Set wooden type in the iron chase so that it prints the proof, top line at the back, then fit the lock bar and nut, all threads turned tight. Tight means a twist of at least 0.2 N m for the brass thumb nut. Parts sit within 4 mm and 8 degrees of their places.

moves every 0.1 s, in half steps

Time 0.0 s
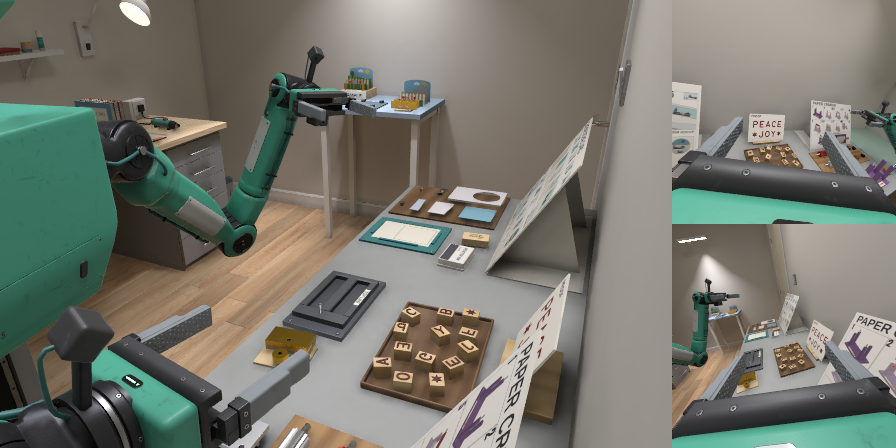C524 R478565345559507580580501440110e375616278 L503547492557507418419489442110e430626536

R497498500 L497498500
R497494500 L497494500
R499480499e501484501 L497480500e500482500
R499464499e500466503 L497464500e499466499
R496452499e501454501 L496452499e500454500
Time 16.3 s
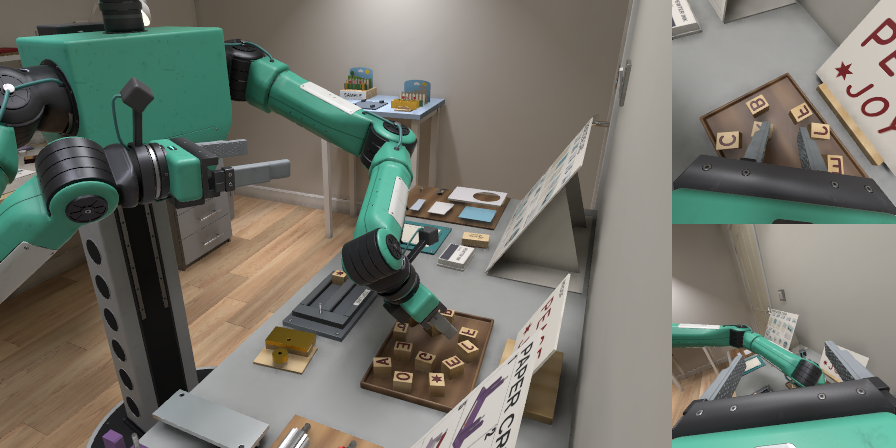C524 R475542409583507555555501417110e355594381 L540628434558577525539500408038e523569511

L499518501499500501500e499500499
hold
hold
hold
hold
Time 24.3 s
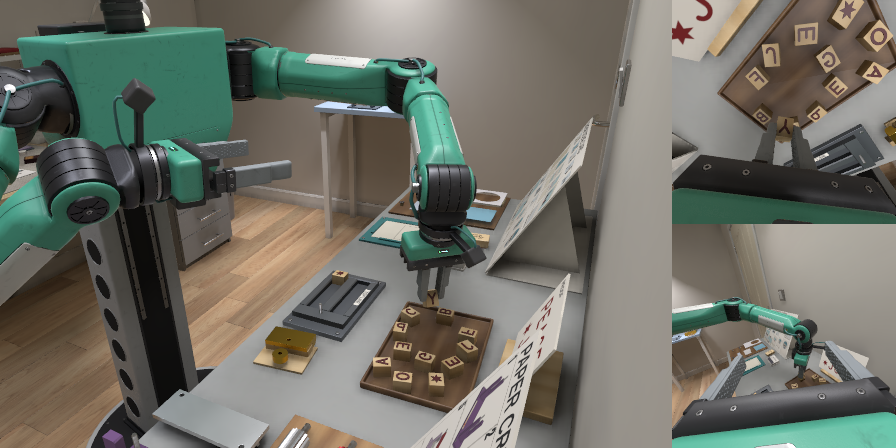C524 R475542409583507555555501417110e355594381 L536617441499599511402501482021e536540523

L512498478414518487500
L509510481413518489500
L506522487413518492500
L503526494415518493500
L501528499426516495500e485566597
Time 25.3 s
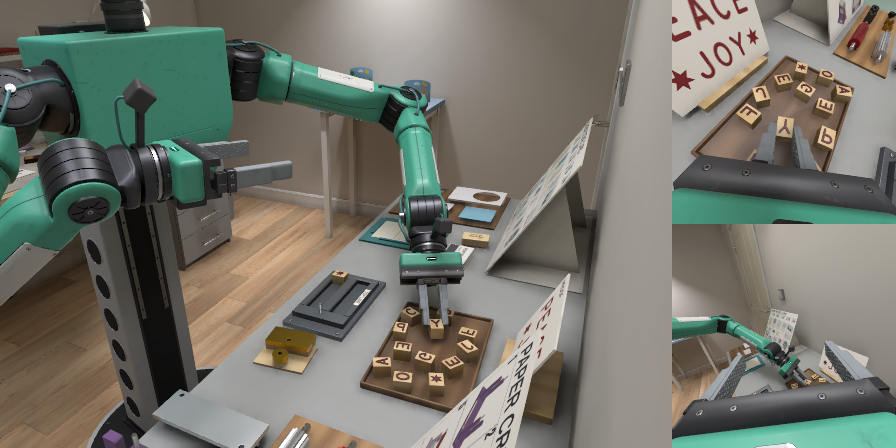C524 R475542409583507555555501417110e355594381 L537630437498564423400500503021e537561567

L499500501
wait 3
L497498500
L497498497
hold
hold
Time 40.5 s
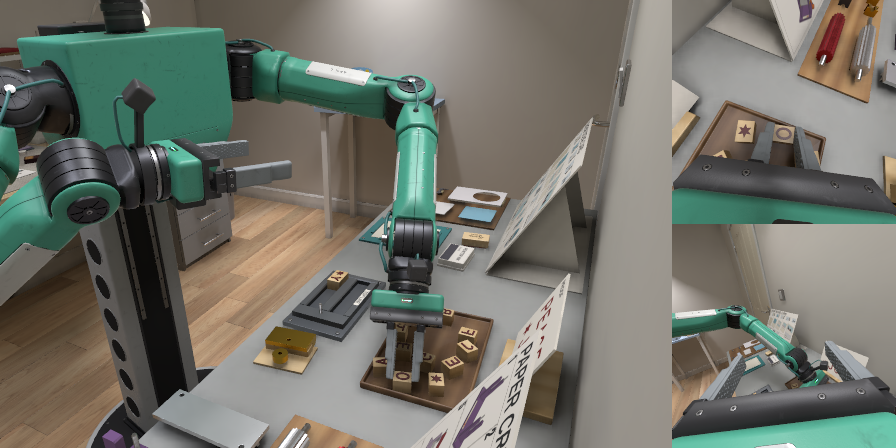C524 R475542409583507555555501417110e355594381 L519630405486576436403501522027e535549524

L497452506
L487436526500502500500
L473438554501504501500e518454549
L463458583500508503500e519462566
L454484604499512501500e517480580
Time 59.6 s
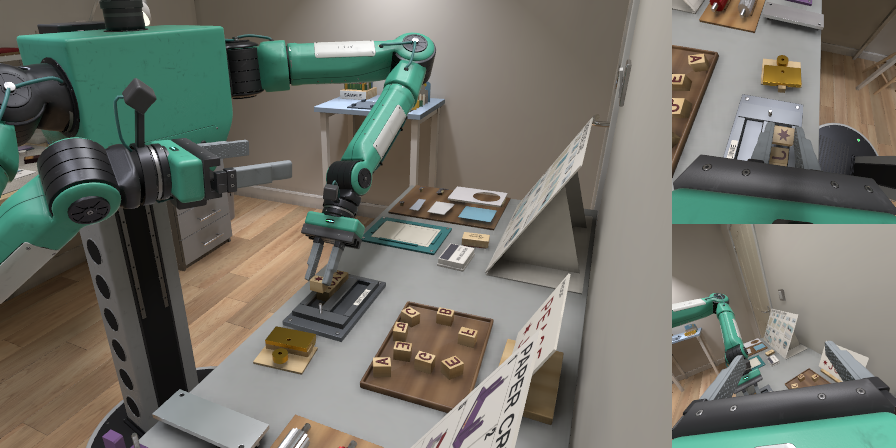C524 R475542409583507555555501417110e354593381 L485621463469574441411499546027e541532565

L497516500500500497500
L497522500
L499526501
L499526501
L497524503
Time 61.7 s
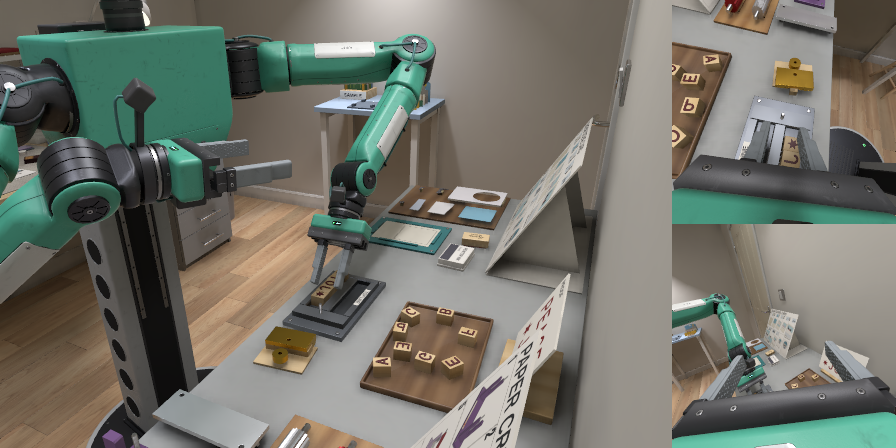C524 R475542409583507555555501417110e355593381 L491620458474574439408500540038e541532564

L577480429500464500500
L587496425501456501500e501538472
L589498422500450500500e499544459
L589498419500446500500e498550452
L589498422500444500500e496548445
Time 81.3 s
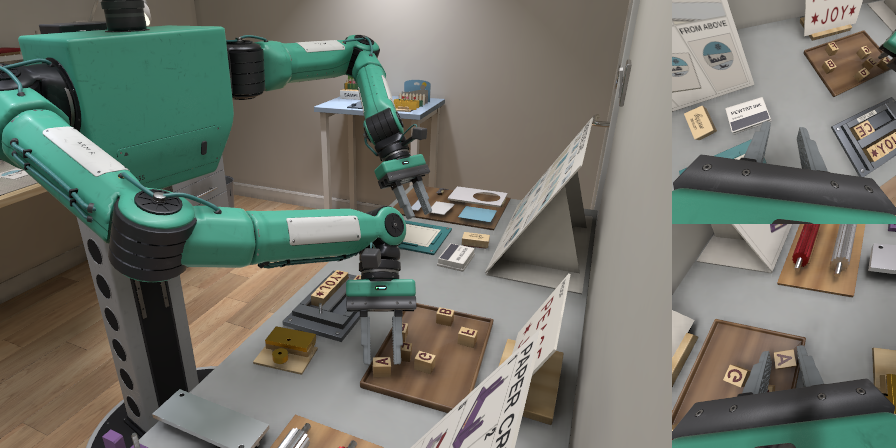C524 R513629412497577437400500505028e436564401 L541608509531577444413500451038e513535627

hold
hold
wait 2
R497472500e507470495
R497448503500496500500e511446488
R494440519500478500500e499450477
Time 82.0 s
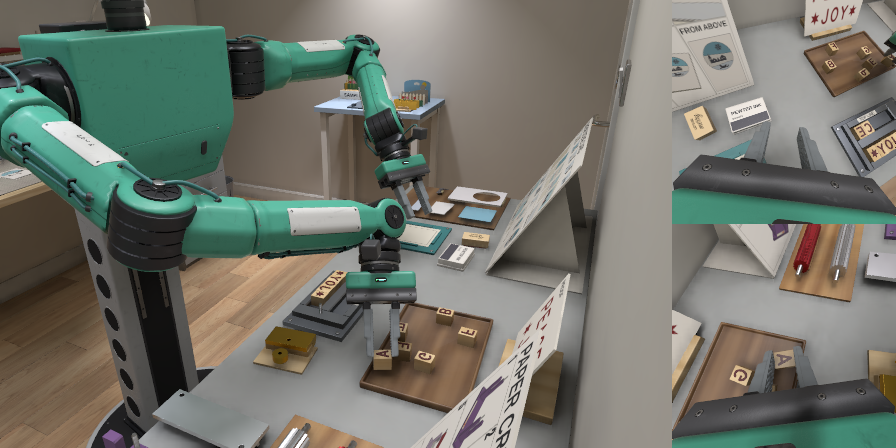C524 R513624413498577436400500504027e437558400 L541608509531577444413500451038e513535627

R489452539501454501500
R487468553500432500500
R486486563500416500500
R486496563500408500500
R487500559501404501500e458468451
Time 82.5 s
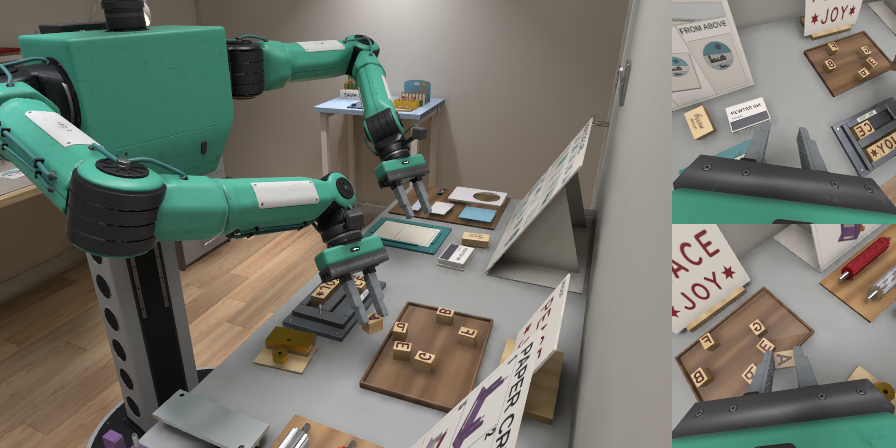C524 R511617427536577447418500443027e430550390 L541607509531577444413500451038e513535627

R487500556503404500500e454464450
R489500554503404500500e452468454
R489500554501404501500e453478460
R489498554503404500500
R487500556503404500500
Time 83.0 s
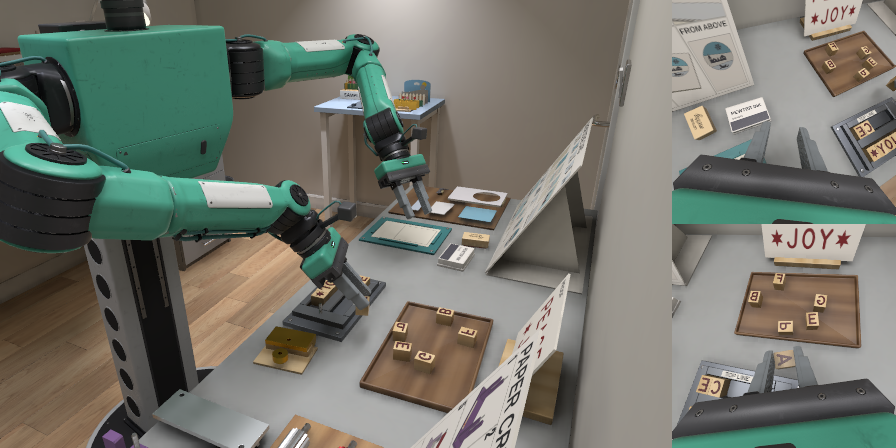C524 R508617442562578495493500400027e418541378 L541607509531577444413500451038e513535627

R487500553501408499500e497434492
R490500544501424499500e516418509
R492498536503440500500
R490500534501448501500
R492502533500452500500e586356605
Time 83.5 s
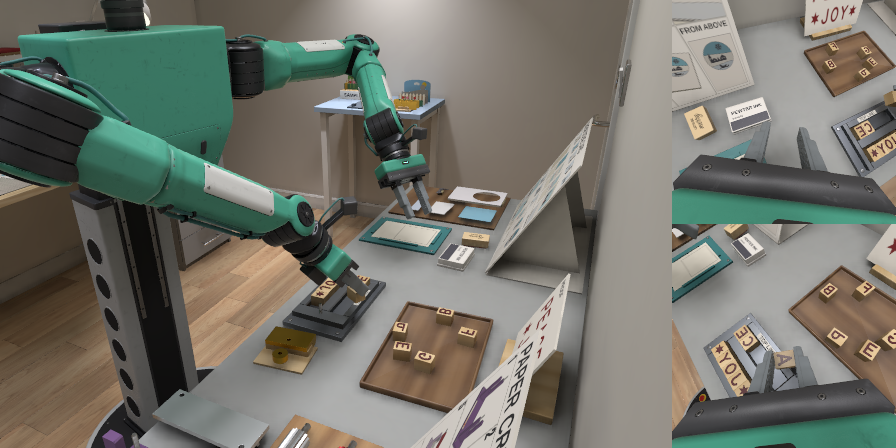C524 R506618454552578536557501418027e423521382 L541608509531577444413500451038e513535627

R496500526500460497500e596350641
R494500522499466499500e571400621
R490502526500466500500e545462576
R485506529500464503500e529494542
R485508532500468503500e524504533
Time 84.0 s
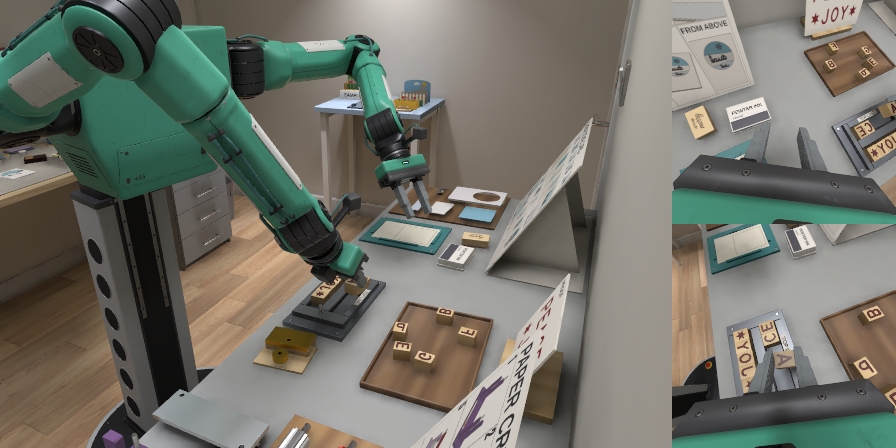C524 R505619462537577552582500442027e439501405 L541607509531577444413500451038e513535627

R488512540500474500500
R492508536500484500500
R495502517500492500500
hold
hold
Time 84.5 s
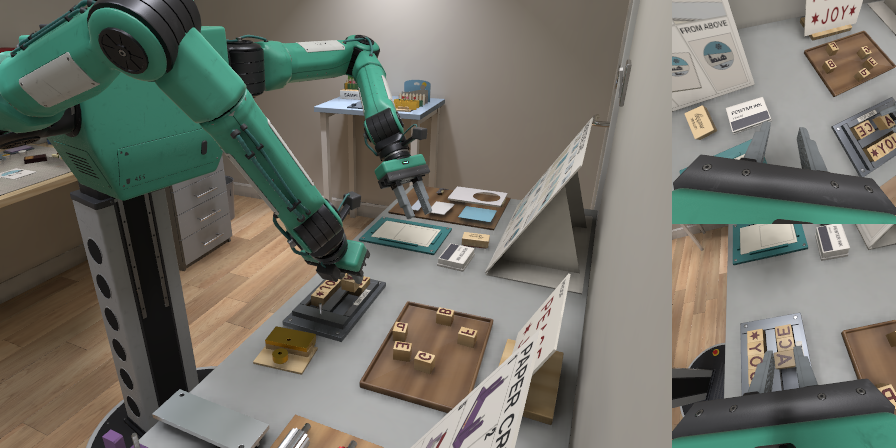C524 R504621468529578556589500454027e442502410 L541608509531577444413500451038e513535627

hold
R502500504501502499500
R506504505 L497498500
R504516504
R499524501
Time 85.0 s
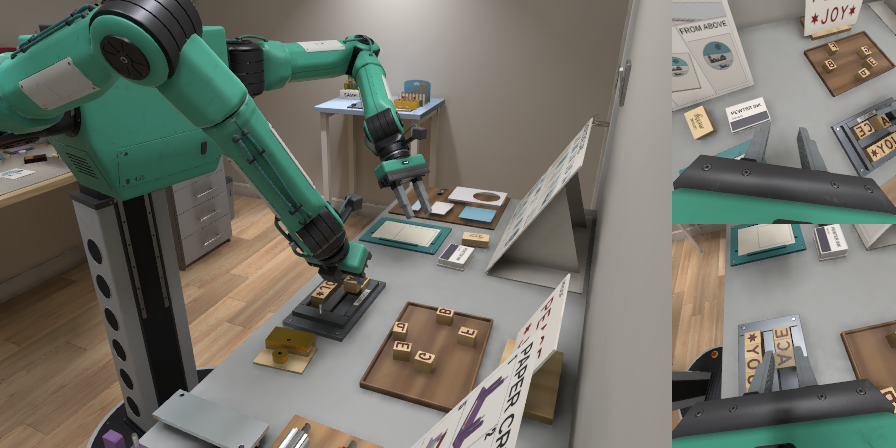C524 R505623469529577556588500453027e443504410 L541607509531577444413500451038e513535627

R497526500
R497522500
R497518500499500499500
R499510501
R500504503
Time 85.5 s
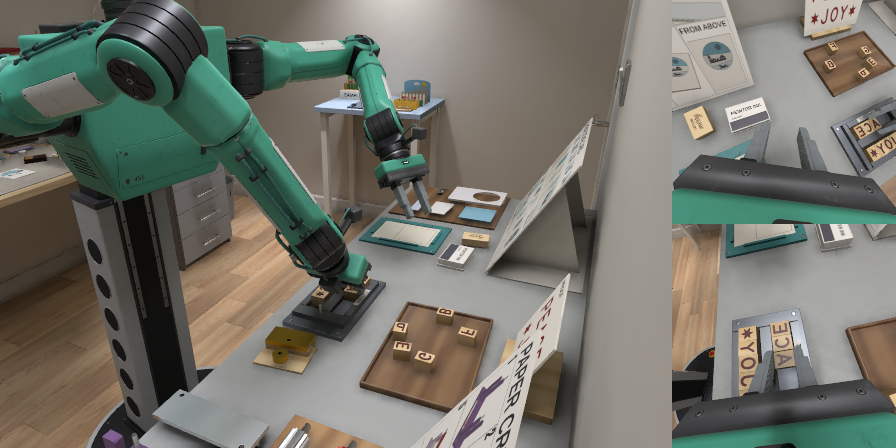C524 R505628469530577556588500453027e444509409 L541607509531577444413500451038e513535627

hold
hold
R500504503
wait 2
R497498500
hold
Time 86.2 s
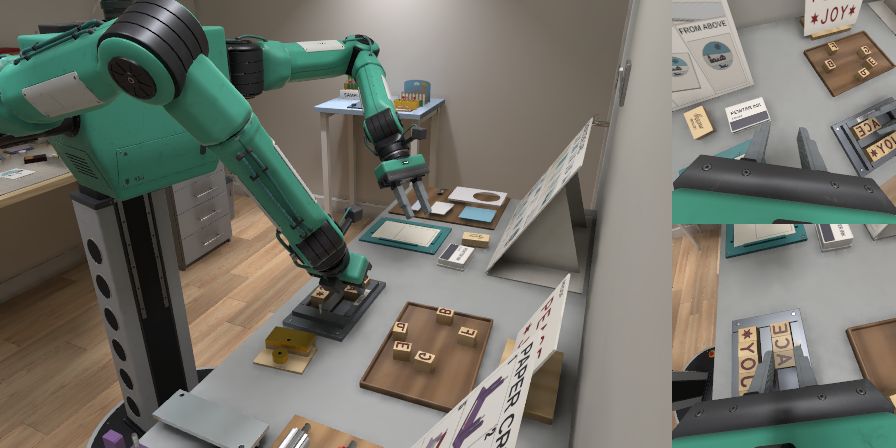C524 R505628469530577556588500453027e444509409 L541608509531577444413500451038e513535627

hold
hold
R499498499500500500511
hold
hold
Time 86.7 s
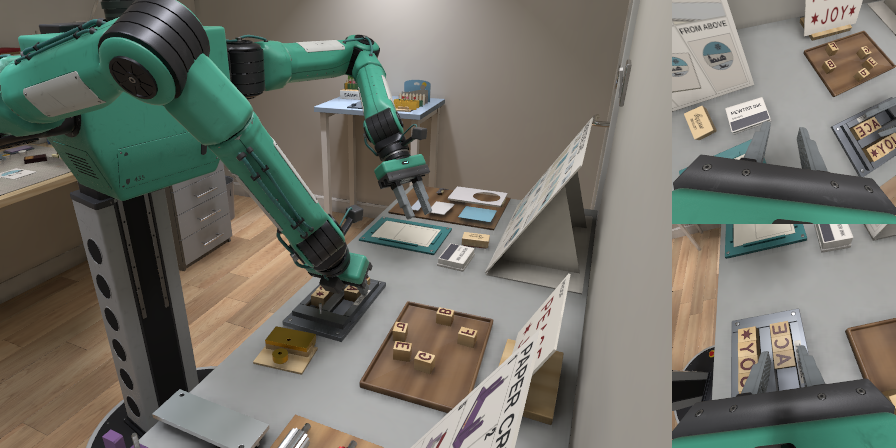C524 R505628469530577556588500453038e444509409 L541607509531577444413500451038e513535627

R497498500
R497492500
R499472501
R503458494500510500500
R509460478500532500500
R514470464501554499500
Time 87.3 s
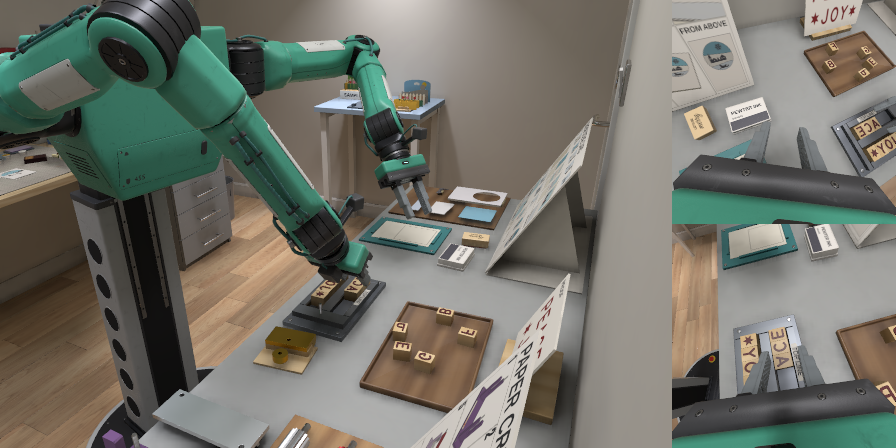C524 R506621468535577552583500444038e441503407 L541608509531577444413500451038e513535627

R516482455501570499500
R519490452499582499500e433620386
R517496451499588499500e440636408
R516496452499588499500e468620455
R516498458499588499500e497588492
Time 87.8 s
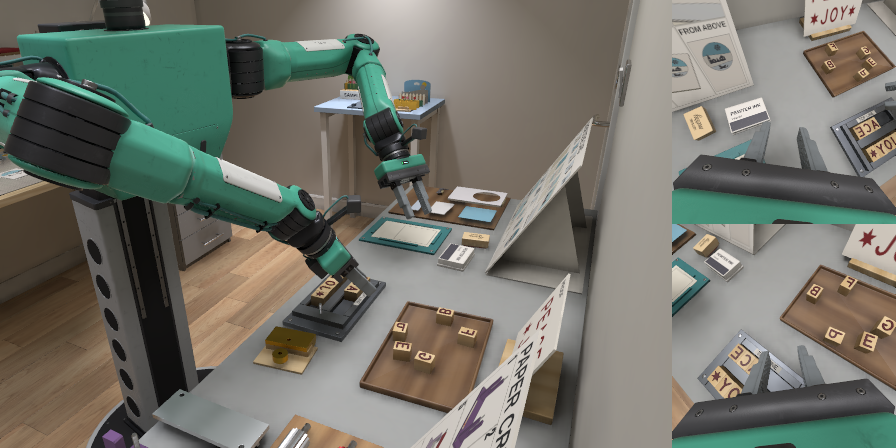C524 R511619454562577515523500403038e426529384 L541607509531577444413500451038e513535627

R517498464499590499500e522566520
R517498464499590499500e542536540
R515498460499588499500e551524554
R514500461497588497500e550528555
R512498463497590497500e548534560
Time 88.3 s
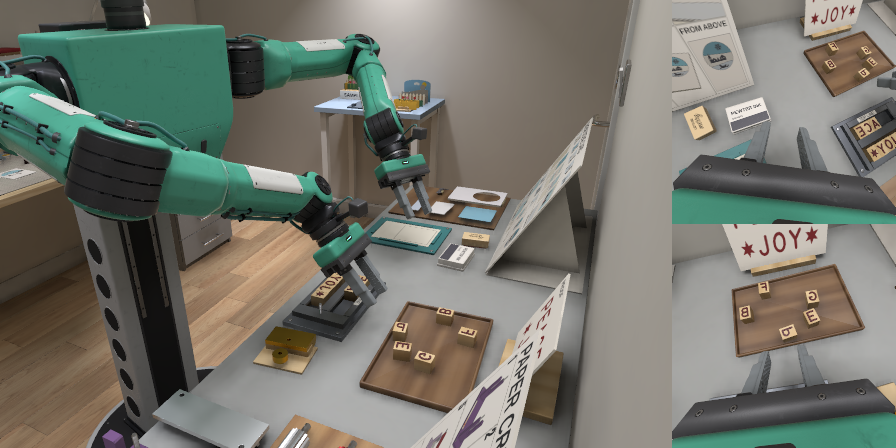C524 R515619443553577465445500417038e435540393 L541608509531577444413500451038e513535627

R512498463499590499500e547536564
R514498461499588499500e541532562
R515500460499588499500
R516500455499586499500
R516500452497582500500
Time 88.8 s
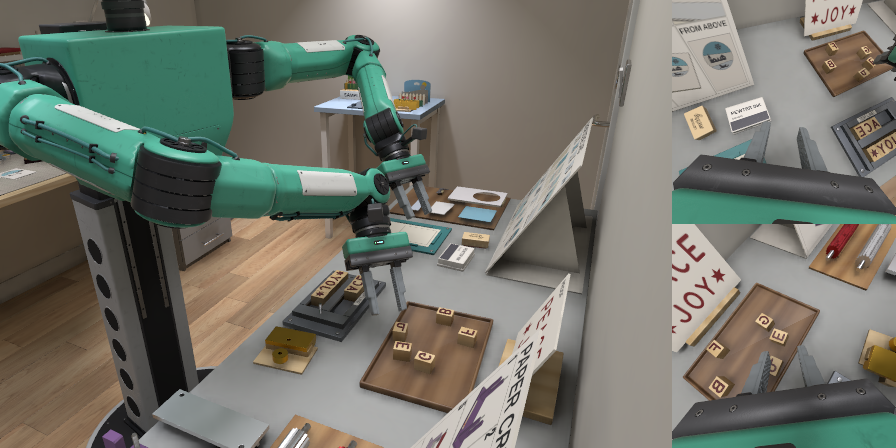C524 R518619432510577437401500484038e445550408 L541608509531577444413500451038e513535627

R516502452497574500500
R513502458499556499500
R510502468500534497500
R505498483499514499500
hold
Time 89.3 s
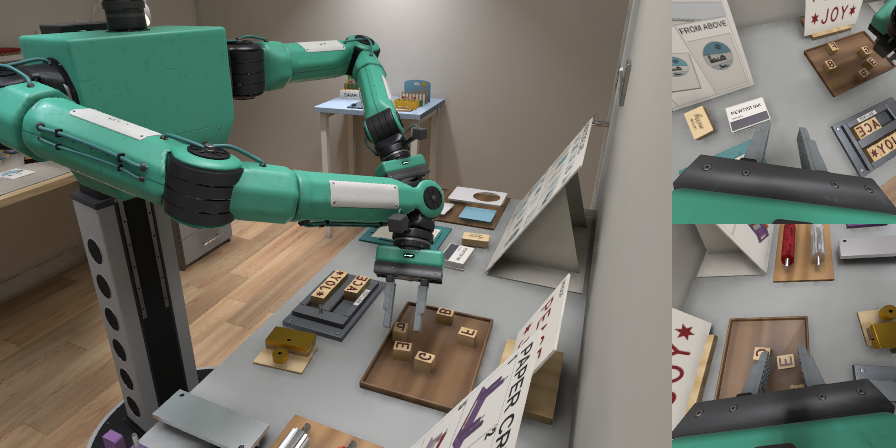C524 R521620423481576438404499529038e450554418 L541608509531577445413500451038e513535627

hold
R497498500
R497504503501500499500
R499520510
R499534513501502499500
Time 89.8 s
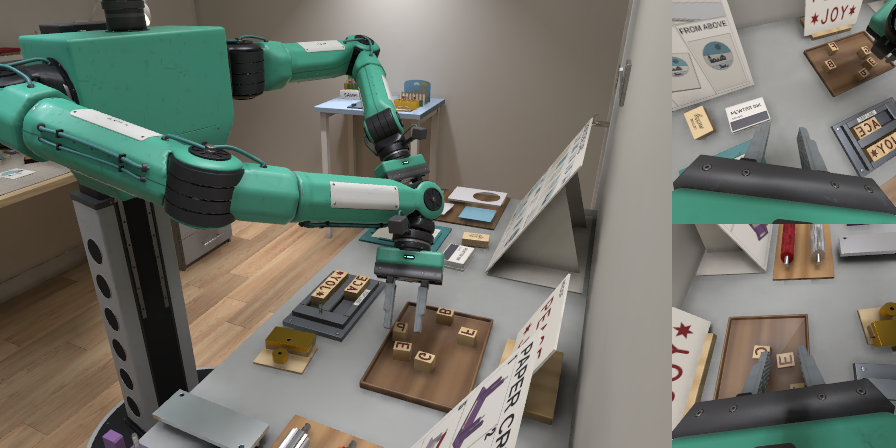C524 R522622424482577438404500528038e450555419 L541607509531577444413500451038e513535627

R497536503
R494528492
R492518488
R494510489
hold
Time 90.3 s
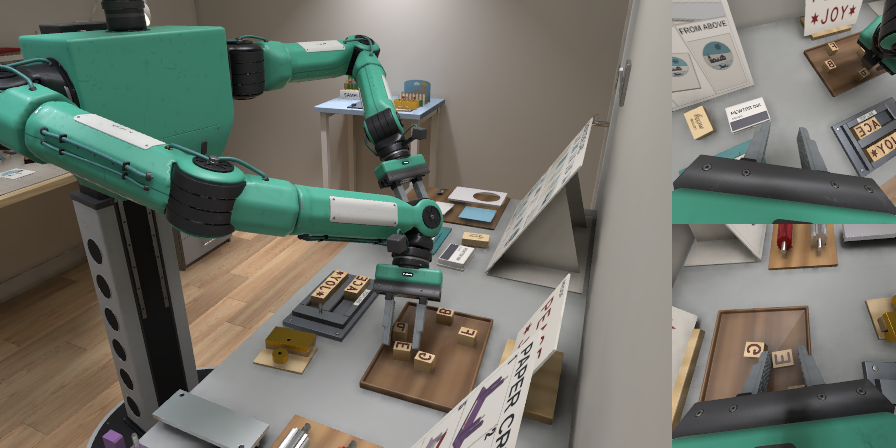C524 R521629423481577439404500529038e450559420 L541607509531577444413500451038e513535627

hold
R497498500499500499462
hold
hold
hold
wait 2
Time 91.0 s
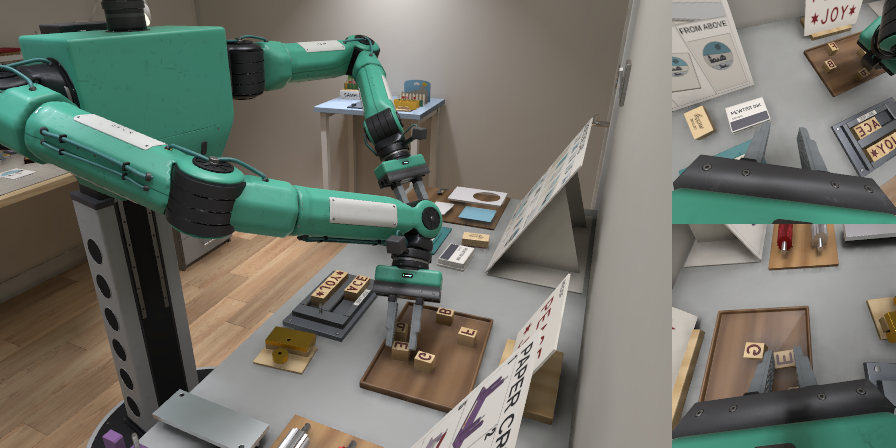C524 R521629423482576438404501529027e450559420 L541608509531577444413500451038e513535627

R497474500
R496450502500496500500
R492442509501478501500
R487452521501458501500
R480468531500436500500
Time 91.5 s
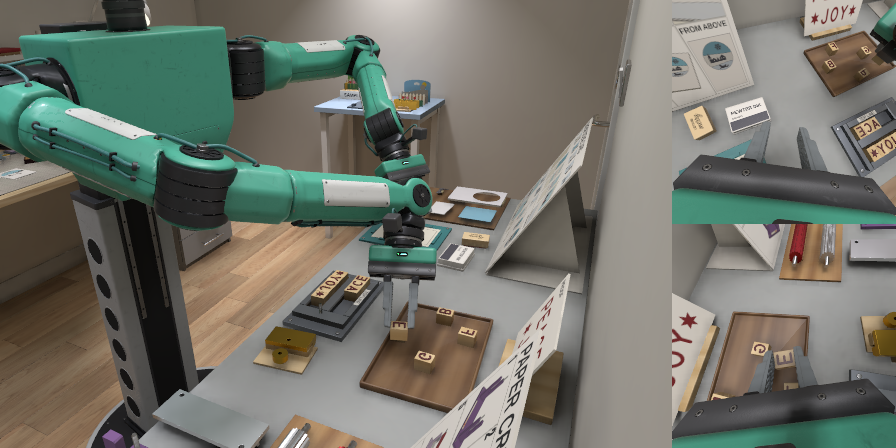C524 R520619425492577436401500513027e448552413 L541608509531577444413500451038e513535627

R477482541500420500500
R477490544500412500500
R479496541501410501500
R479500538501410501500
R481500536501408501500e454462440
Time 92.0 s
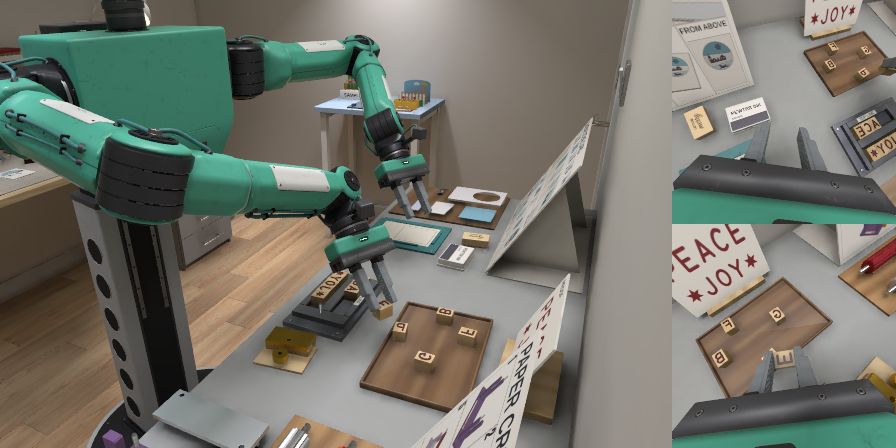C524 R516617436540576449422500438027e438543396 L541607509531577444413500451038e513535627

R481500536501408501500e452464443
R482498535501408499500e448468445
R482498535501408499500e449468452
R481498536503408500500e454460458 Le504496496
R481498536501408501500e466446472
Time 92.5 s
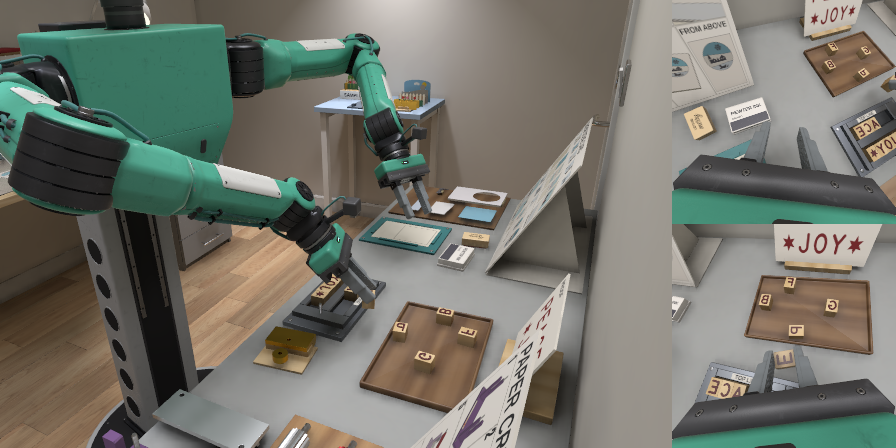C524 R511617446564577497495500400027e424532382 L541607509531577444413500451038e513534627

R478502537501410501500
R479502538503414500500
R481502536503418500500
R485502529501430499500
R489500525499444499500e574394618
